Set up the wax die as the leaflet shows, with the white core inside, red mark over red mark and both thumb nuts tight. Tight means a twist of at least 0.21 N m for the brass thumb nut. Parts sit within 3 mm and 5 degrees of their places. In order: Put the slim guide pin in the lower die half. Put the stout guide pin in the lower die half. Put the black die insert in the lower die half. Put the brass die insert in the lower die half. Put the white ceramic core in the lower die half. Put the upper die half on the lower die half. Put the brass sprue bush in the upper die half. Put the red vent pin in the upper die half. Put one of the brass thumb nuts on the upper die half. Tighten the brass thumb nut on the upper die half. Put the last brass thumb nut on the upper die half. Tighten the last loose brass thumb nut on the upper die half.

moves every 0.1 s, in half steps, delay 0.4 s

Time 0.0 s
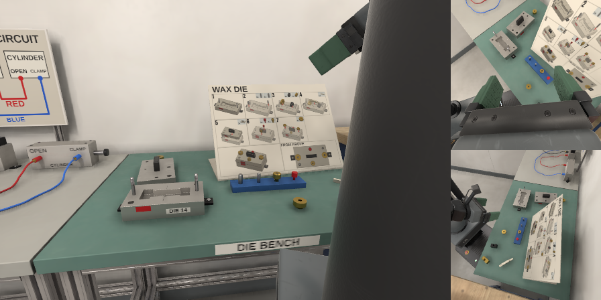C518 R545496362431563536542495590094e558443264

hold
B501500506
B505500520
B510500539
R498500502 B514501555
B516501563
B516501562
B514501554
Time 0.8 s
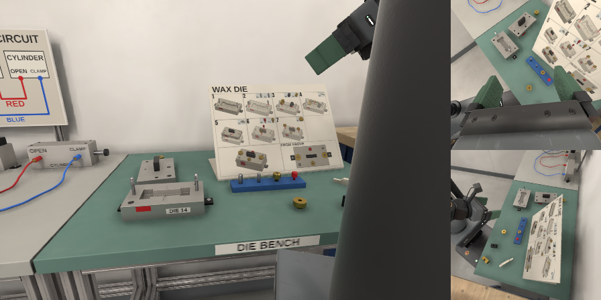C518 R540496363430563532537494593094e558443266

B510500541
B506500522
R502500498
hold
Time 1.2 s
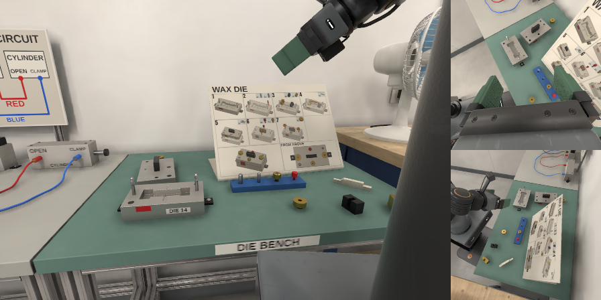C518 R525496365425563521522495597094e559443271

hold
hold
hold
R501514506500502500500
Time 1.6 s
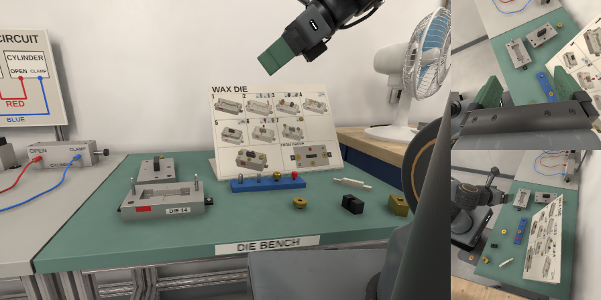C518 R520496365424563516516495598094e559443274

R499530512498504500460
R499554522498508500460
R500574529498510498460
R500588535497512497500
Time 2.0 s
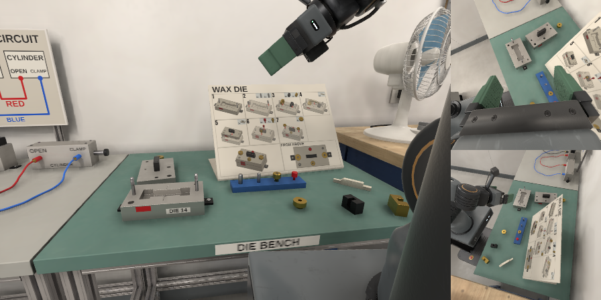C518 R520497365424563517517494598094e559443274

R502592537497512497460
R502592537497512497460
R502592535497512497464
R502592535497514497500
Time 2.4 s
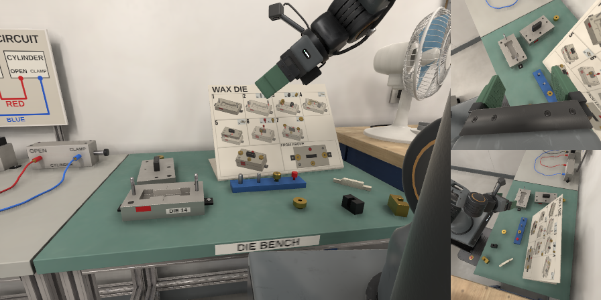C518 R520511371426565520523496597076e559442284

R500590535498514498500
R500588535498512500500
R501584533496512499500
R502564527498510498500
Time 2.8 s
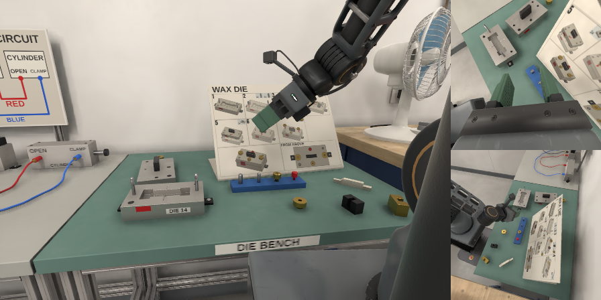C518 R520528377429566524530498595045e558442296

R500540516500506498500
R500518508
hold
R500500500
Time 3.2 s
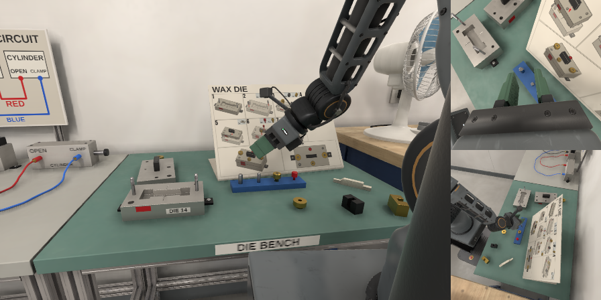C518 R520548385432568529539500592031e557447317

hold
R500502500
R498508500498500500500
R496518501
R496526501
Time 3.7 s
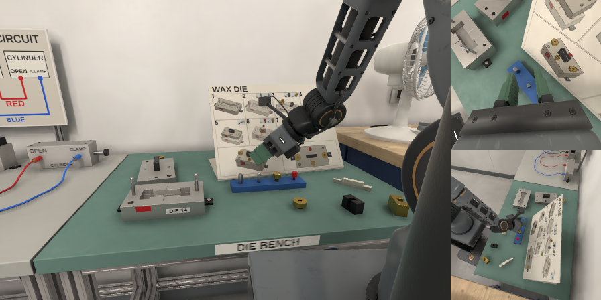C518 R520550386433568530540500592031e557448319

R498532500
R500538498
R500540500
R500530502
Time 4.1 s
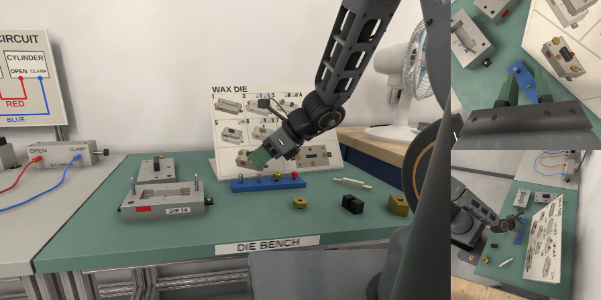C518 R520553386433568529540500592031e556450322

R500520500
hold
R502504500
hold
